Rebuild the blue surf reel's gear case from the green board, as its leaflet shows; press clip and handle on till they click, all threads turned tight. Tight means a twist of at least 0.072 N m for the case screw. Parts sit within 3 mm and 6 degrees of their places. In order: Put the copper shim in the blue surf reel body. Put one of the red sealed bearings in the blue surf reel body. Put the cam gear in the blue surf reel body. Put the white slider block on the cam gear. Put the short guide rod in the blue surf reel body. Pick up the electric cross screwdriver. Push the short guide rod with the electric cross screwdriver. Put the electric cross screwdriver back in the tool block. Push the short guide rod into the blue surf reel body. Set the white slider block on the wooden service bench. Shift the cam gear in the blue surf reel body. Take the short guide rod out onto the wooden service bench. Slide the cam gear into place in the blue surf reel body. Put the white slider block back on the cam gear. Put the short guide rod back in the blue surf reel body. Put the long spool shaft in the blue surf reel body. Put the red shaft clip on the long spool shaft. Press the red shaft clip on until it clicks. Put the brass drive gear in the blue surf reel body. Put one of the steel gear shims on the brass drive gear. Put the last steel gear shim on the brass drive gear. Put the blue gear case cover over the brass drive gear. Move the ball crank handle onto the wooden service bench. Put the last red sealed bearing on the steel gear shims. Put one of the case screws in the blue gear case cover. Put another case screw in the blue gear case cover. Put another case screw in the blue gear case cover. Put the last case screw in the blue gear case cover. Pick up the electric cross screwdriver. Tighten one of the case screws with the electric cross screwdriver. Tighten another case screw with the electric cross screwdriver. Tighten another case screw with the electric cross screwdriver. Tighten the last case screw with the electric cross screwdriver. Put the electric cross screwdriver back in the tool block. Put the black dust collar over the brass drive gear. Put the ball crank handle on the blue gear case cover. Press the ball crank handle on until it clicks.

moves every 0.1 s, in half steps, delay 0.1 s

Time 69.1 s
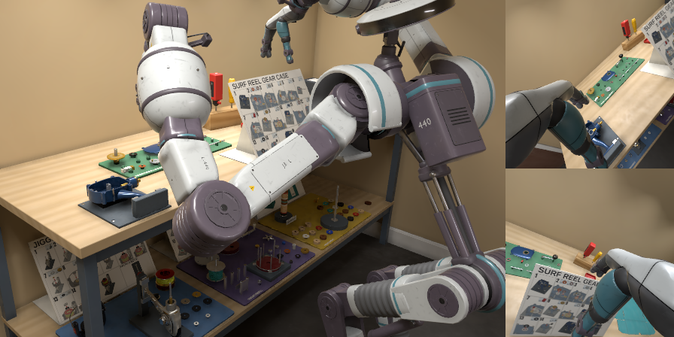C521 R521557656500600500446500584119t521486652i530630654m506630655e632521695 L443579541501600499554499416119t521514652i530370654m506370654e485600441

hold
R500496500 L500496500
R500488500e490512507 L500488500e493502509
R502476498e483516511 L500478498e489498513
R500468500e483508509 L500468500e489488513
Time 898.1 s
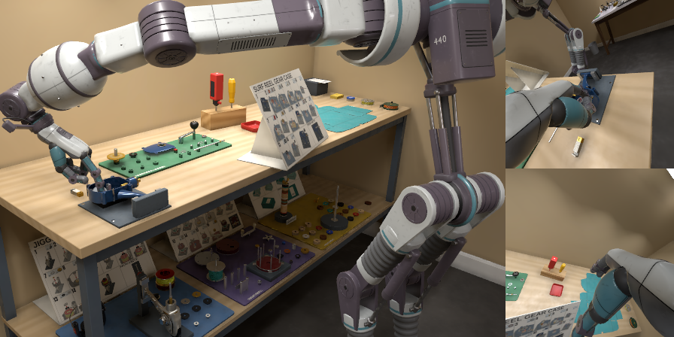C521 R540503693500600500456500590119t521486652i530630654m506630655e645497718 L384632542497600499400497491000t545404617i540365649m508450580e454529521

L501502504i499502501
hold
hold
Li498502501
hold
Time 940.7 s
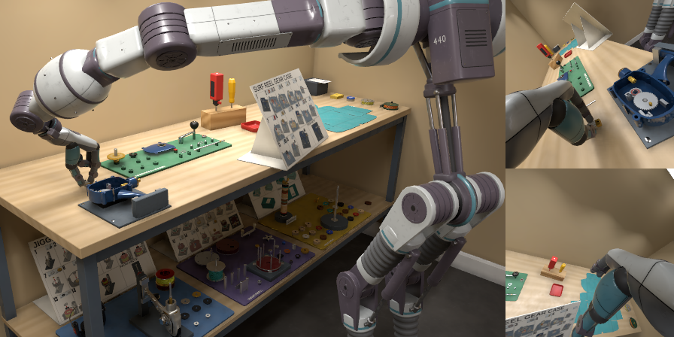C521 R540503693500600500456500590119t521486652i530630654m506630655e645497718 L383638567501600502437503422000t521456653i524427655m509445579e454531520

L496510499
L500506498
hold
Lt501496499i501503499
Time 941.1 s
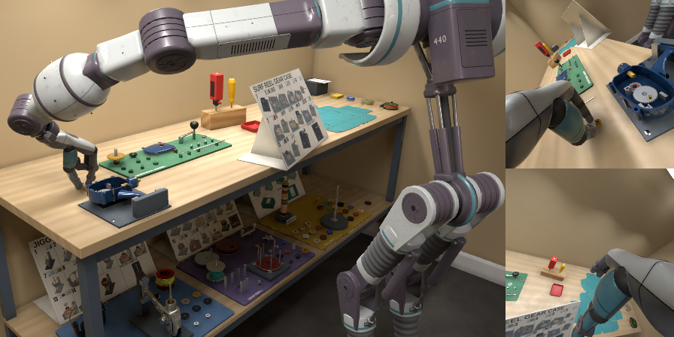C521 R540503693500600500456500590119t521486652i530630654m506630655e645497718 L381640567501600502436502423000t521456653i524427655m509445579e453533524

Lt499500500i500501500
Lt500501500i500499500
hold
Lt501501500i500499500
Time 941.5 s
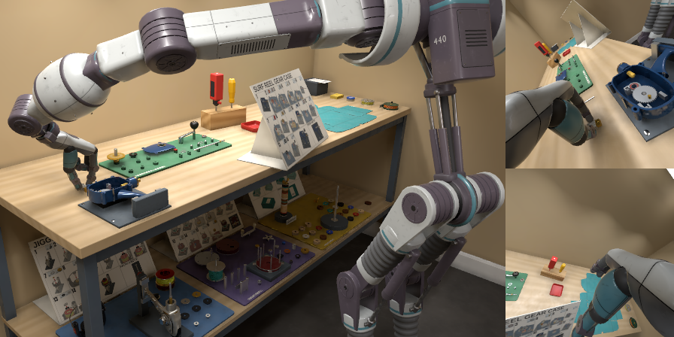C521 R540503693500600500456500590119t521486652i530630654m506630655e645497718 L382640567501600501436502423001t521457653i524426655m509445579e453533524

Li500499500
Lt500505500i499495500m500500501
Lt500506500i499494500m500502504
Li499496500m500501509
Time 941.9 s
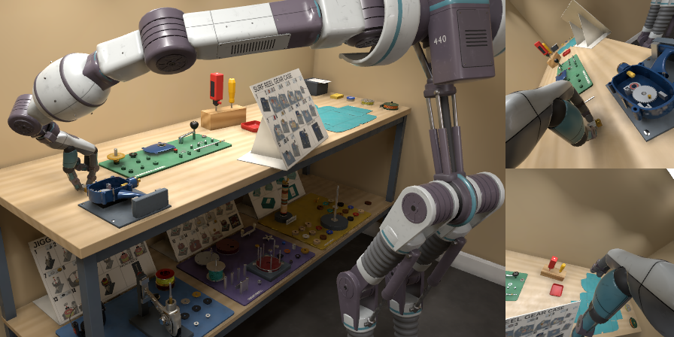C521 R540503693500600500456500590119t521486652i530630654m506630655e645497718 L382640567501600501436502423004t521458653i524424655m509445579e453533523

Lm500501507
Lm500500504
Lm500500503
L500498502t500502500i500499500
L500492502m500500503
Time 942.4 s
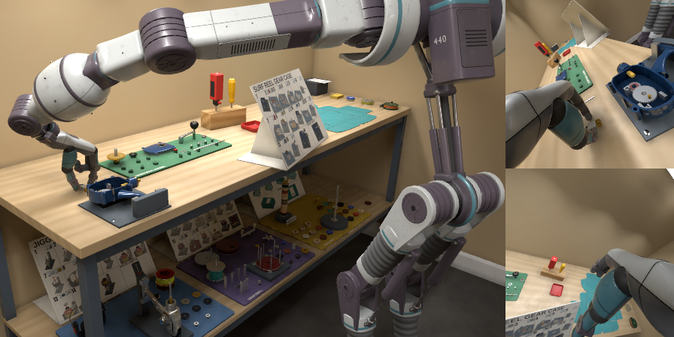C521 R540503693500600500456500590119t521486652i530630654m506630655e645497718 L382640567501600501436502423010t521464653i523420655m509447588e453533523

L500484500m500500503
L500476500
L500470498m500499502
L500466498m500499502
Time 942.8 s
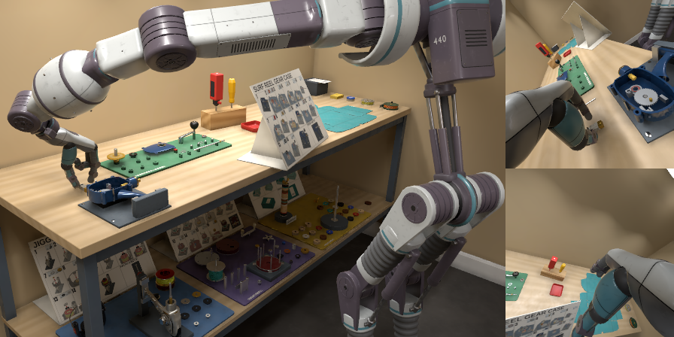C521 R540503693500600500456500590119t521486652i530630654m506630655e645497718 L382637567501600501436502423012t521465653i523419655m509447591e454531522

L500472500
L500486500
hold
hold
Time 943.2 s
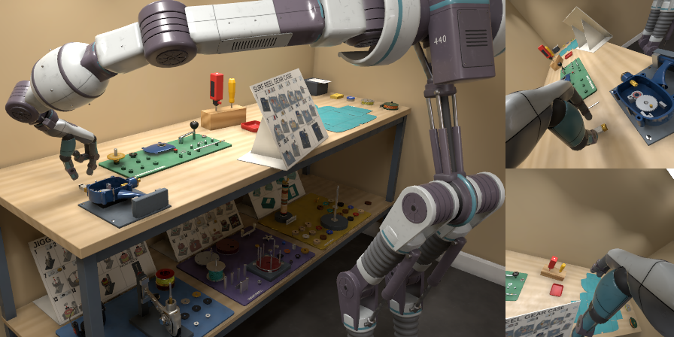C521 R540503693500600500456500590119t521486652i530630654m506630655e645497718 L381631567501600501436502423012t521465653i523419655m509446593e454529519

hold
L502500500500512500500t500501500i500499500
L502498500500524500500
L500496500500532500500
